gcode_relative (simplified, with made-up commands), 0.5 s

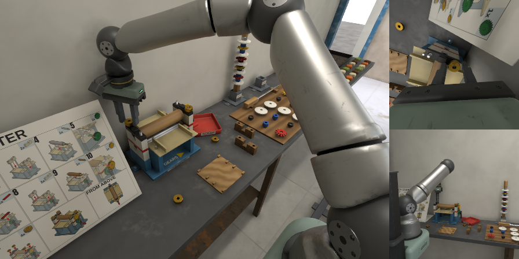R 630 44 178, 0 0 -100, 89 46 0, 36. Base. Camera 111 284 569, 55 -56 -62, -70 -72 2

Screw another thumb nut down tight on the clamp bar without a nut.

G91 G1 X0.6 Y0.2 Z0.2 A-0.1 B0.0 C0.2 S0.0
